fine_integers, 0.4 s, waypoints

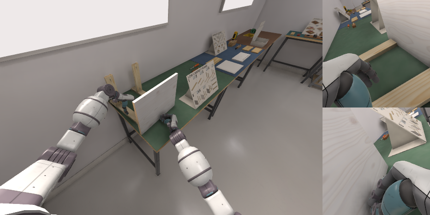R 700 14 827, 53 73 -43, 81 -59 -1, 0, tips 20 49 153, 32 61 153, 9 63 154. L 753 260 859, -12 -12 -99, -73 69 0, 75, tips 21 -10 153, 34 -106 155, 9 -106 154. Base. Head 2 46. Camera 125 2 1537, 70 3 -72, 4 -100 0
69958,1385,82707,-20586,-10370,-13007,0,1988,4871,15309,3249,6052,15339,870,6272,15431,75265,26002,85899,11761,-27396,1019,7540,2114,-1015,15338,3376,-10575,15471,893,-10616,15447,0,0,0,365,8016

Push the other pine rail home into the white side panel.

69243,1271,82801,-20423,-10827,-13041,0,1991,5106,15259,3396,6358,15393,868,6223,15410,75331,26074,85797,11757,-27385,1022,7559,2063,-1049,15337,3379,-10555,15471,965,-10590,15428,4,12,0,369,8016
